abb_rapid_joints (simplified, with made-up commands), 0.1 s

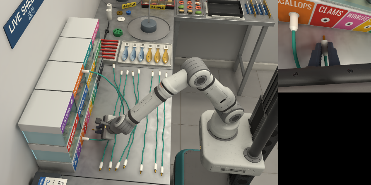R joints -24 31 101 -69 36 69, 698 154 33, 65 -30 -70, 2 -91 41, 12. Torso joints 377. Base. Camera 423 950 1181, 6 -68 -73, -99 -10 1
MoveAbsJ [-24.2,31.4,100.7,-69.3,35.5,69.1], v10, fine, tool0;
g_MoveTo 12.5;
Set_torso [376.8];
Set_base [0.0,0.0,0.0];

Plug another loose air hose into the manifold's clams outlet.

MoveAbsJ [-23.5,32.3,98.2,-67.5,35.6,66.3], v100, fine, tool0;
g_MoveTo 0.5;
Set_base [-0.1,0.0,0.0];
